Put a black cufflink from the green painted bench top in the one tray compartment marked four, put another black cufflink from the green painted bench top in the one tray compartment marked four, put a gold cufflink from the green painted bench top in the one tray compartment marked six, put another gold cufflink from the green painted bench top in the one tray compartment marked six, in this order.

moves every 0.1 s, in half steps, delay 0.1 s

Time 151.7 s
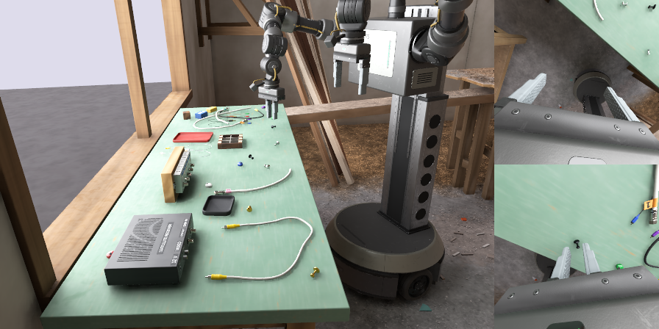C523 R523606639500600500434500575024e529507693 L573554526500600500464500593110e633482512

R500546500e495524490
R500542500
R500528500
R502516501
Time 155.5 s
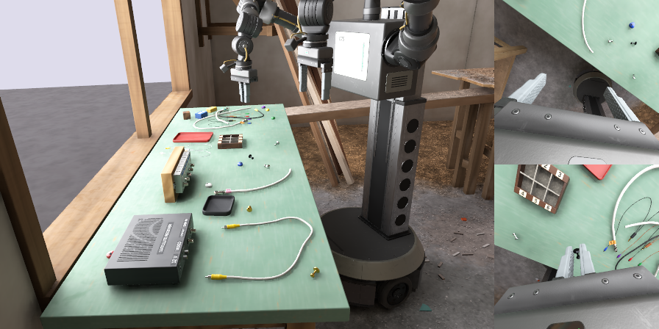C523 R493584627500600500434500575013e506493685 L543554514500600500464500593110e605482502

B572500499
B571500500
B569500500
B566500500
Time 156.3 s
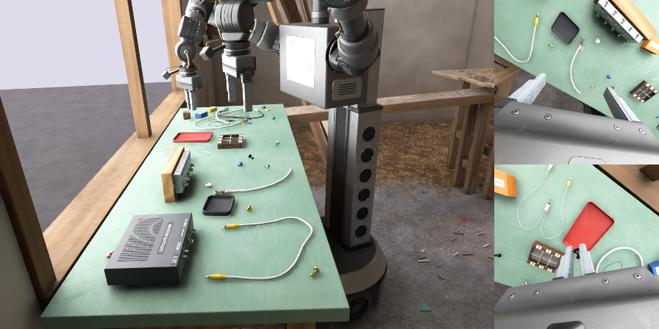C523 R442585608501600500434500575013e455493666 L492555495500600500464500593110e554482482

B525500500
B514500500
hold
hold
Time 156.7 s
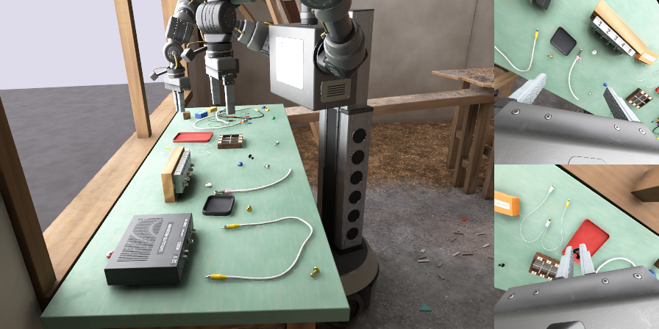C523 R434584605500600500434500575013e445493662 L483555492500600500464500593110e544482478

hold
hold
hold
R526512488500488500500
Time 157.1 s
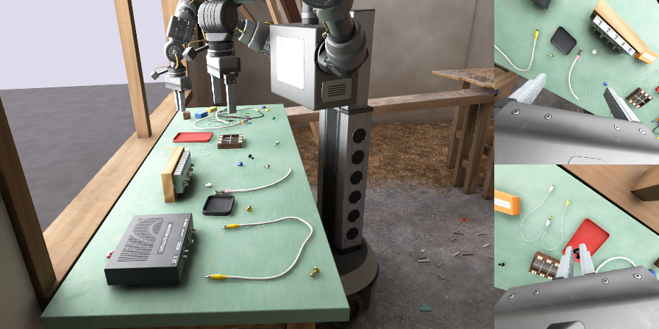C523 R435584605500600500434500575013e445493662 L484554492500600500464500593110e544482478

R558520474500474500500
R585530462500458500500
R596534455501450498500
R599538454501446498500
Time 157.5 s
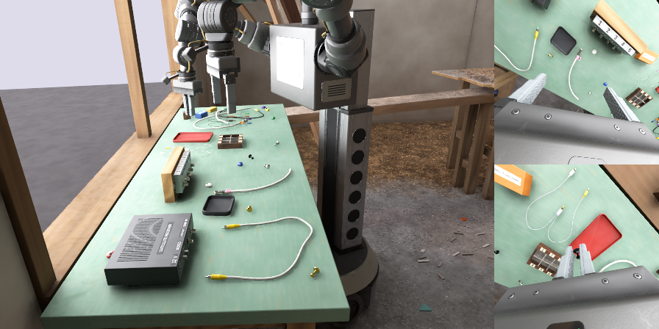C523 R446589600499600500420500560013e445494658 L484554492500600500464500593110e544482478

R599536454500444500500
R600536457498444499500
R597536458498448499500e523514423
R584532462501456498500
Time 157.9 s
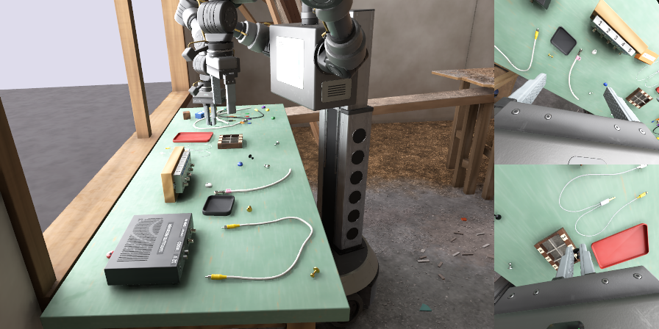C523 R466596590500600500403500526013e447497643 L484555492500600500464500593110e544482478

R568526469500464500500
R548516479498474499500
R530512487498482499500
R515506495501490498500
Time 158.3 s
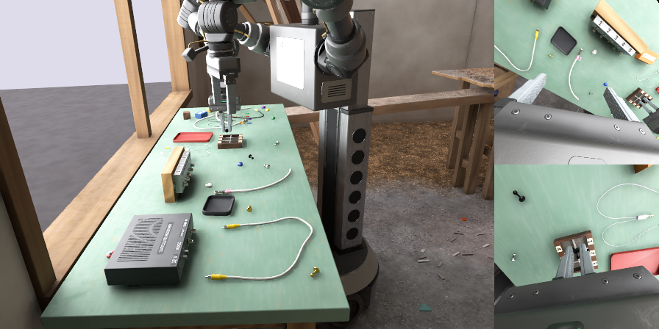C523 R479601584500600500400500503013e452500631 L484555492500600500464500593110e544482478

hold
R500498500500500500500
hold
hold
hold
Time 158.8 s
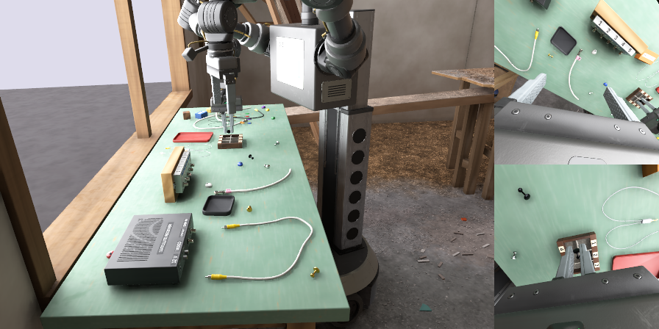C523 R480601584500600500400500500013e452500629 L484555492500600500464500593110e544482478

R508518501500502500500
R516536502500504500500
R516546502
R508540501
R504528501
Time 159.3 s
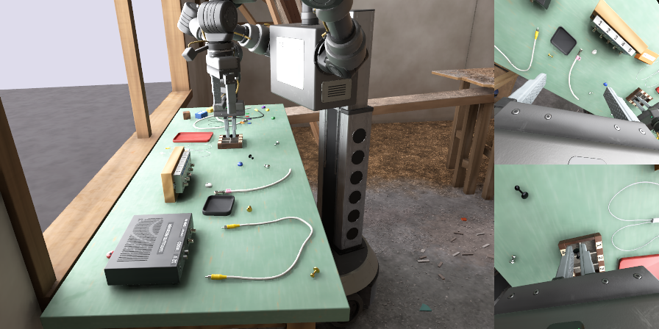C523 R482607584500600500400500502013e452505627 L484555492500600500464500593110e544482478

R501516503
hold
hold
hold
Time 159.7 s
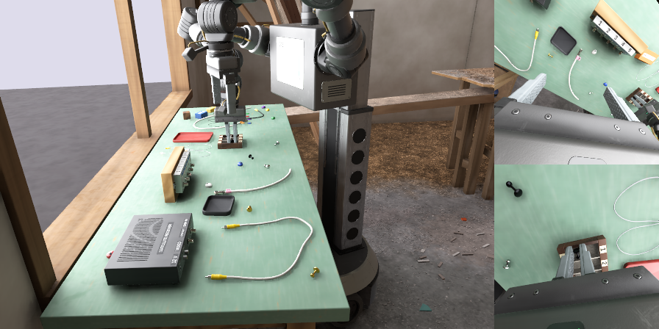C523 R483611584500600500400500502013e451508626 L484554492500600500464500593110e544482478

R500500500500500500515
R500500500500500500511
hold
hold
hold
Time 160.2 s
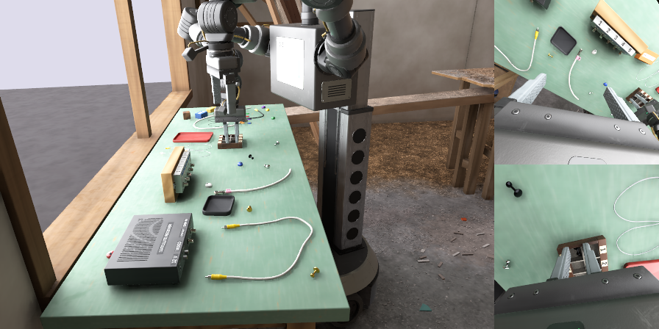C523 R483611584500600500400500502024e451508626 L484554492500600500464500593110e544482478

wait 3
R508484488500490500500
R516470474500480500500
R529464449500470500500
R540472429500464500500e553474440
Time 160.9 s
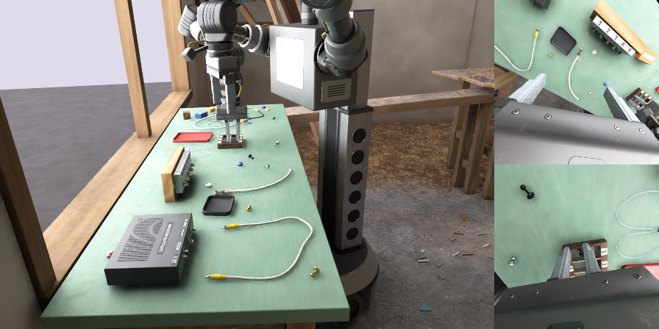C523 R485607581500600500400500493024e453506624 L484554492500600500464500593110e544482478

R548484417500460500500e561484428
R548492417500460500500
R544500429500460500500
R533504442500462500500
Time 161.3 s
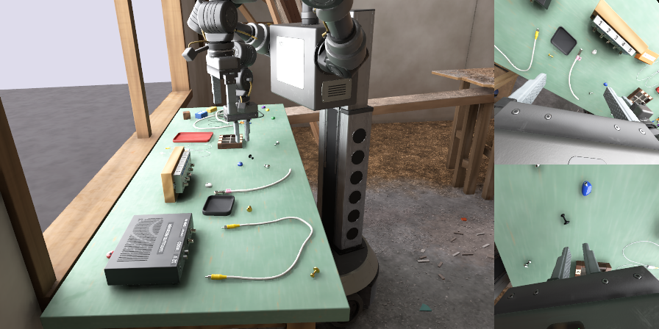C523 R494604565500600501406501466024e464503611 L484555492500600500464500593110e544482478

R523506459498468499500
R513504475498478499500
R507502487497488501500
hold
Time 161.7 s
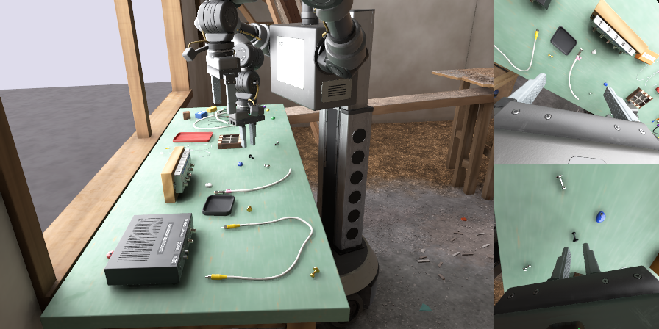C523 R498605557500600500415501448024e471504604 L484555492500600500464500593110e544482478

hold
R501500503500500500500
hold
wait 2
R502520501
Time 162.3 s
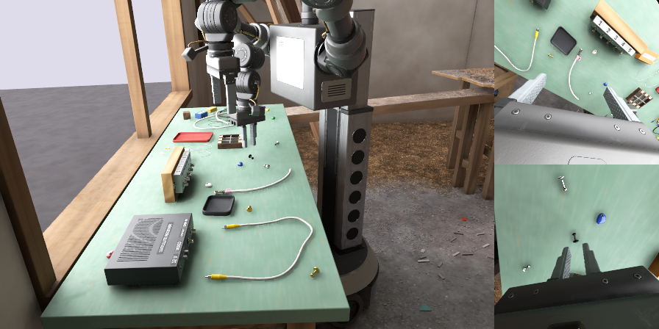C523 R498605557500600500415500447024e472504603 L484555492500600500464500593110e544482478

R504538501e493538491
R504548501e486554491
R502542501e485554495
R500528500500500500500e491538497
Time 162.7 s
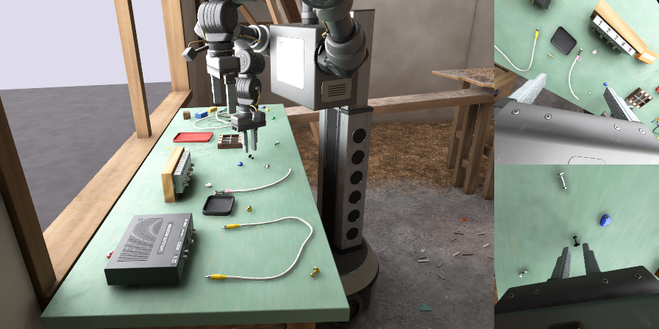C523 R499611557500600500415500447024e471510602 L484554492500600500464500593110e544482478

R500516500
hold
hold
hold
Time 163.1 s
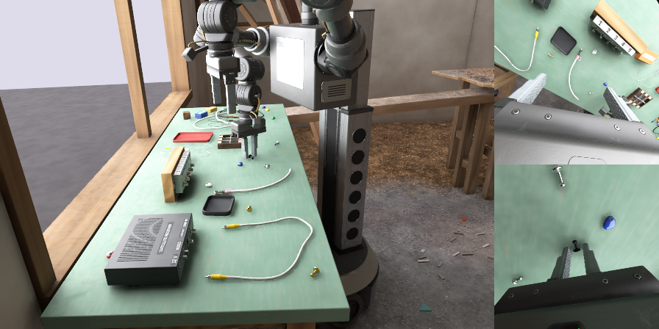C523 R499616557500600500415500447024e469515602 L484554492500600500464500593110e544482478

R500500500500500500476
hold
hold
hold
hold
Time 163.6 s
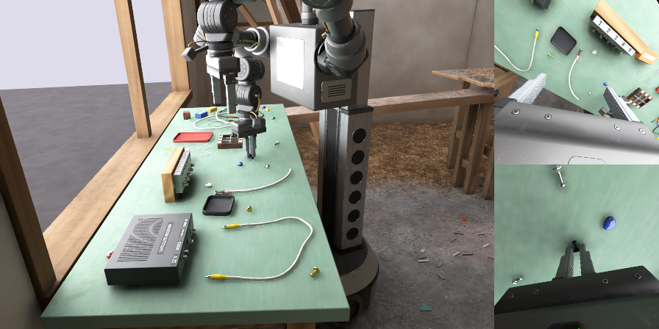C523 R499616557500600500415500447013e470515602 L484554492500600500464500593110e544482478

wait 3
R499480504
R497458509500504500500
R487444530500516500500
R479444554500528500500
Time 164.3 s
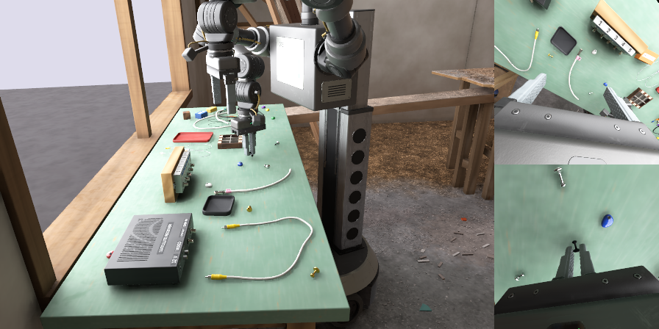C523 R499612558500600500415500448013e469512603 L484555492500600500464500593110e544482478

R470454574500534500500
R466466584501536498500
R465480587503536499500
R466488585503536499500
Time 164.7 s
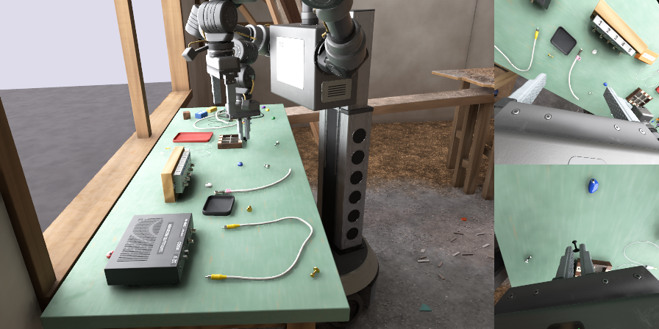C523 R493603571500600499406500467013e460506615 L484554492500600500464500593110e544482478

R471494577502536501500
R476498563500536500500
R484500545500528500500
R488502528502520501500
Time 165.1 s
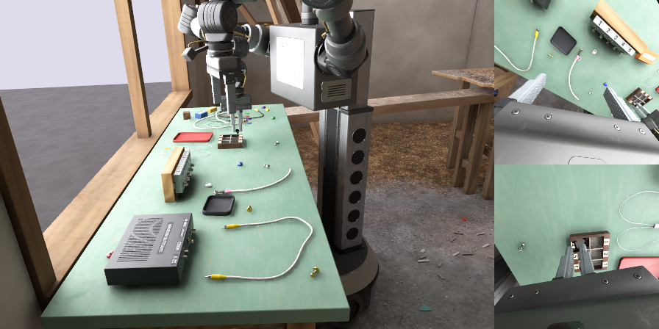C523 R487601586500600500400500492013e451505628 L484554492500600500464500593110e544482478

R493502513502512501500
R499500504
hold
hold
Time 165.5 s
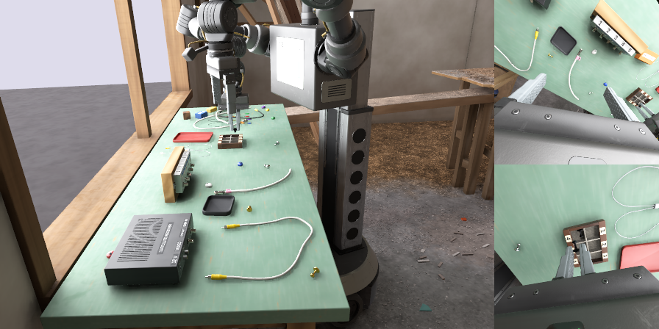C523 R486601590500600500400500502013e450505631 L484555492500600500464500593110e544482478

hold
R500520500500498500500
R498538499
R500546500500498500500
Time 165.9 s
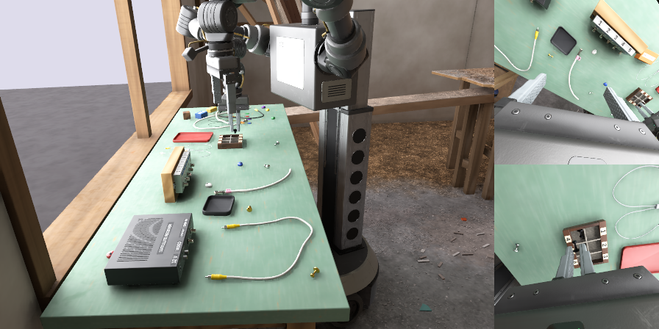C523 R486603590500600500400500501013e450506631 L484554492500600500464500593110e544482478

R500540500e498528489
R502528501e499518491
R500514500e499508497
R500506500
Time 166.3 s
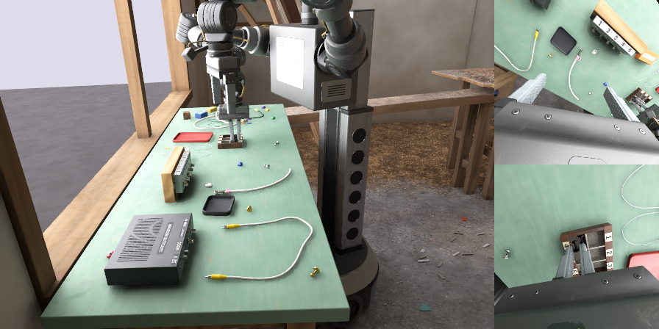C523 R486610590500600500400500500013e449512628 L484554492500600500464500593110e544482478

hold
hold
hold
R500500500500500500514
R500500500500500500511
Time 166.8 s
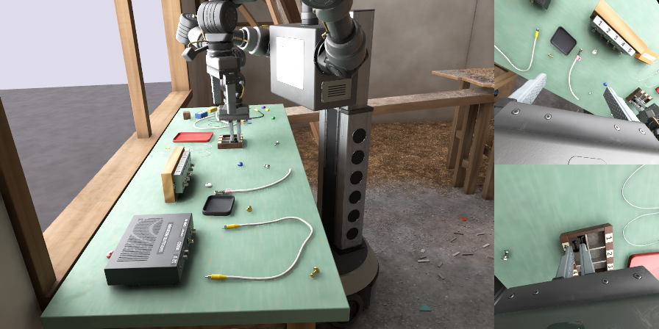C523 R486611590500600500400500500013e449513628 L484555492500600500464500593110e544482478

hold
hold
hold
hold
R495480515 L512512477500516500460e517494495
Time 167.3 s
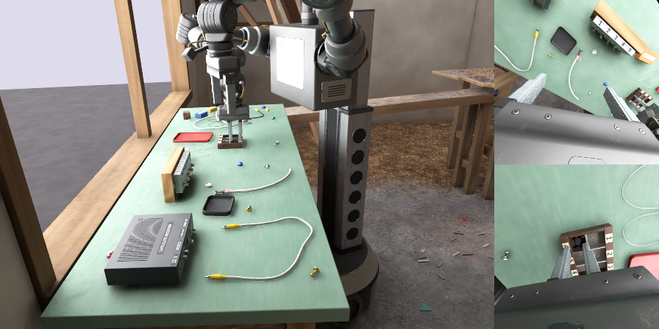C523 R486611589500600500400500500024e449513628 L484555492500600500464500593110e544482478

R485462535 L525526454500534500460e532490492
R471452564 L538538433500550500460e544496484
R462456589 L544544424500560500460e545512475
R456458601 L546546419500568500460
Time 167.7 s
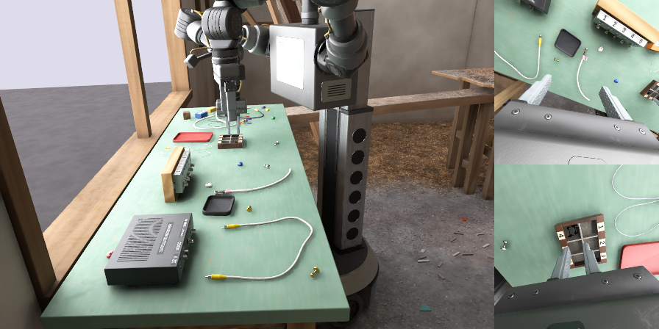C523 R483605596500600500400500500024e447508636 L488559484500600500484500599084e549481477

R455462603 L544548418500572500460
R455464605 L544548418500574500460
R455466605 L544548418498574499500
R454468607e505478642 L544546418497574501500
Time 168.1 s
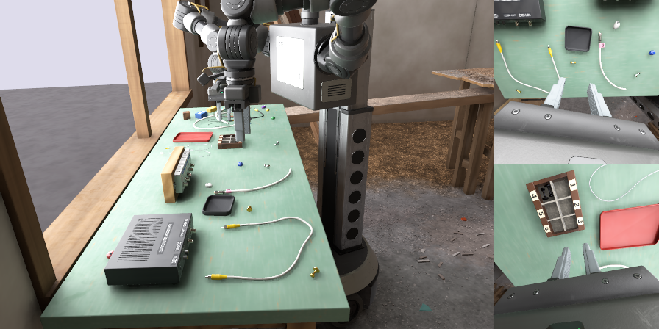C523 R474597616500600500400500500024e442501661 L497569468500600501532499595035e558487470

R454470607e515482645 L544546418497574501500
R455472605e523490644 L546546419500574500500
R454474607e532496643 L546548417500574500500
R454478607e546490635 L544548416498574499500
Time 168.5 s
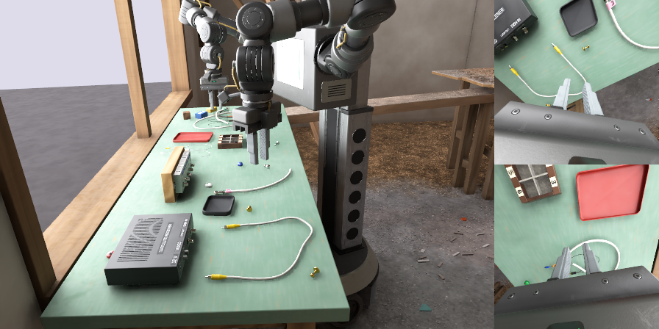C523 R465591638500600500400500500024e444498690 L506578451500600500574500567024e564495465

R452480606e554496629 L544548416498574499500
R452482606e557512622 L544546418498574499500
R451484610e562516613 L544548418500576500500
R451488610e564516601 L544548418499576502500
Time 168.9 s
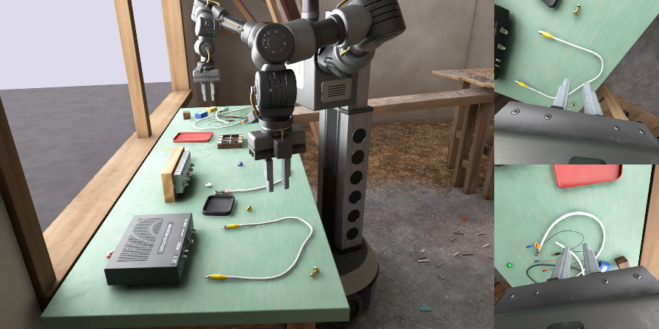C523 R456587659500600500400500500024e455499717 L515588434500600501598499522024e568504461

R452490606e559524586 L544546418497574501500
R454492600e552534576 L544548416497570501500
R459494592e545532560 L542546417498564499500
R465496575e535518540 L535540430498554499500
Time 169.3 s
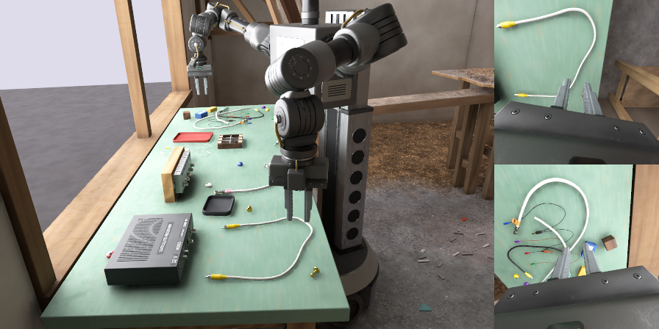C523 R446585680500600499400500500024e467504736 L524598418500600500596500471024e567512459

R474498555e525506526 L527532442498546499500
R485498531e512496508 L519522458499534502500
R494498511502500501500 L512514472499524502500
L505508487500514500500
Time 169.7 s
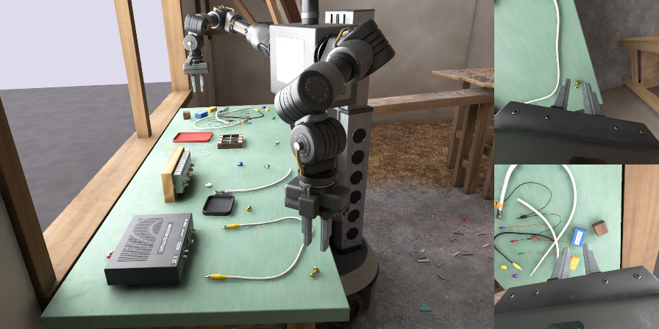C523 R441584692500600500400500500024e473507743 L530604406500600500582500442024e561519458

R500500500 L501502496
hold
hold
hold
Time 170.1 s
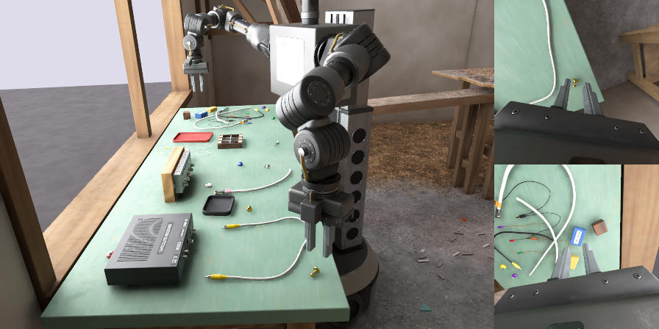C523 R441584692500600500400500500024e473506742 L531605404500600500578500437024e559521458

hold
hold
L496520494
L491538488e473538499
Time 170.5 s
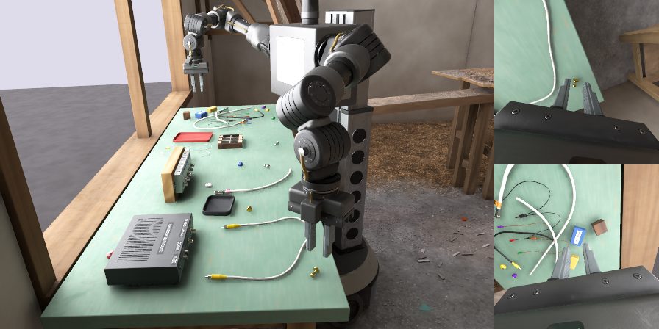C523 R441584692500600500400500500024e473506742 L531605404500600500578500437024e559521458

L493550489500498500500e473550499
L496544494e483544500
L499530497e491528501
L500514500e496516499
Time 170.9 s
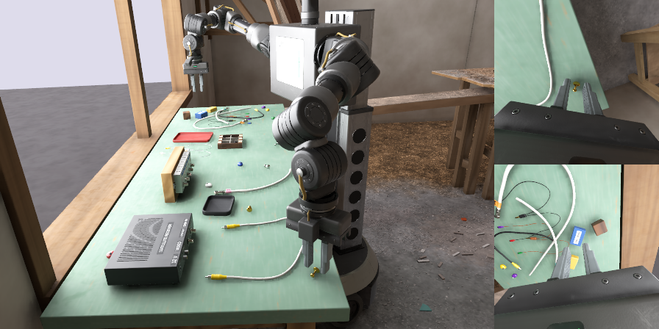C523 R441584692500600500400500500024e473506742 L530614402500600500578500438024e555529458

L500504500
hold
hold
hold
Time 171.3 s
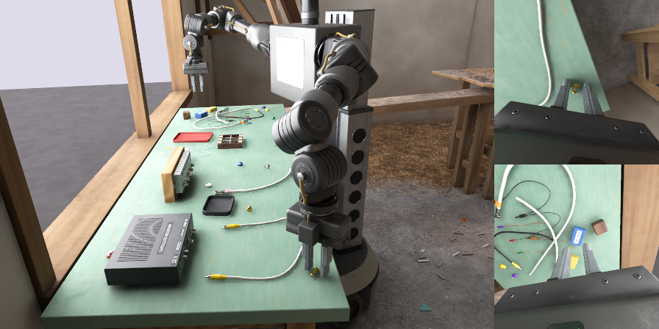C523 R441584692500600500400500500024e473506742 L530615402500600500578500438024e554531458

L500500500500500500476
hold
hold
hold
hold
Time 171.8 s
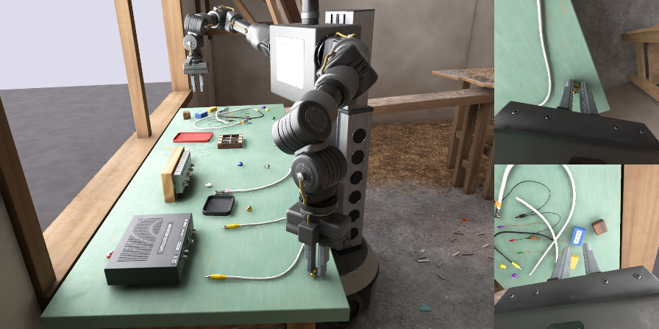C523 R441584692500600500400500500024e473506742 L530615402500600500578500438013e554531458

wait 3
L500476506
L498454516500498500500
L489448549500494500500
L481458584500492500500
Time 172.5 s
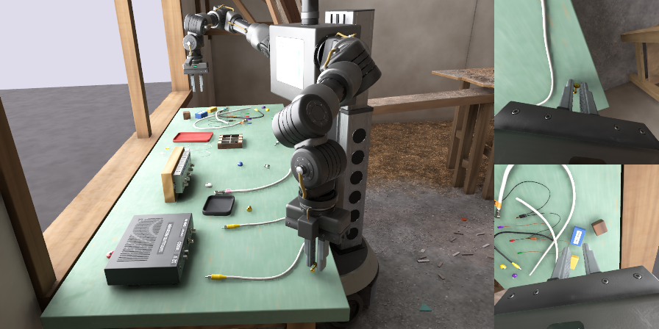C523 R441584692500600500400500500024e473506742 L529611403500600500579500438012e556527458

L475470606500492500500
L476478610500490500500
L475486614502490501500
L474488616502490501500
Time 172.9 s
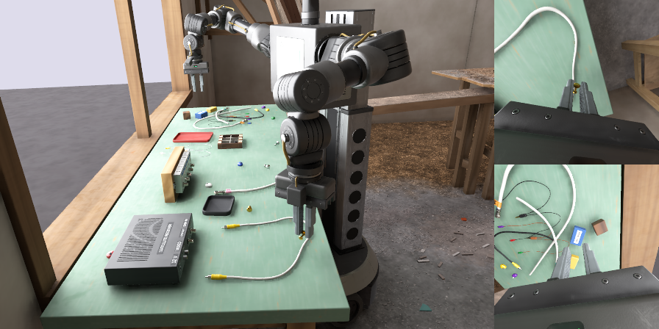C523 R441584692500600500400500500024e473506742 L525605422500600499582499443012e573523456

L474488616503490499500
L474490616503490499500e499484502
L474492616503490499500e490472503
L473492618503490499500
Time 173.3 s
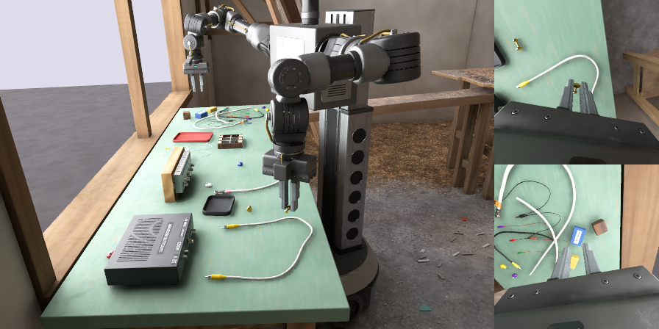C523 R441584692500600500400500500024e473506742 L520602444500600499586499449012e577522456

L473492618503490499500
L474492616503488499500
L474494616502488501500e449478507
L474494616502490501500e440458513
